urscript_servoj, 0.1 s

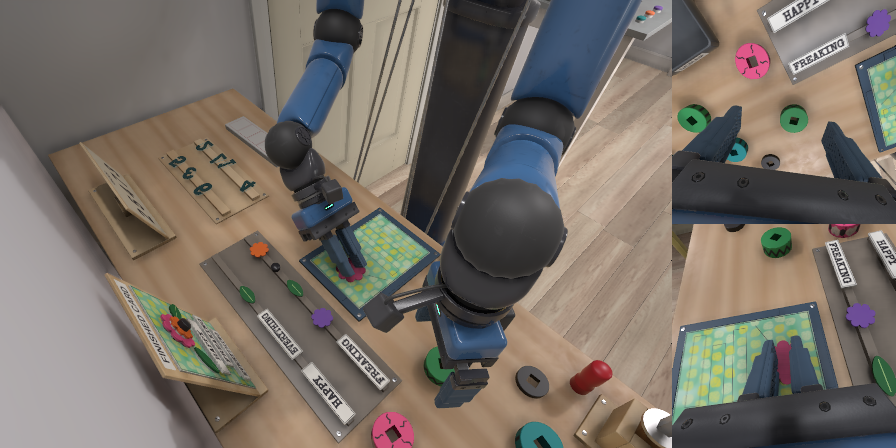R joints -28 0 87 42 -63 112, 402 112 30, 7 73 -68, 100 -10 0, 18. L joints 13 11 103 0 -113 123, 480 310 119, 1 0 -100, -69 -73 -1, 94. Torso joints 716. Camera 709 342 556, -50 -44 -74, -68 73 3
servoj([-0.4956, -0.0082, 1.5238, 0.7411, -1.1070, 1.9618]) # right
rq_move(206) # right
servoj([0.2320, 0.1875, 1.7891, 0.0016, -1.9694, 2.1545]) # left
rq_move(0) # left
set_torso([0.716])

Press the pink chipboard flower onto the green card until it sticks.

servoj([-0.4977, -0.0146, 1.5455, 0.7200, -1.1287, 1.9849]) # right
servoj([0.2320, 0.1895, 1.7897, 0.0016, -1.9726, 2.1545]) # left
set_torso([0.715])
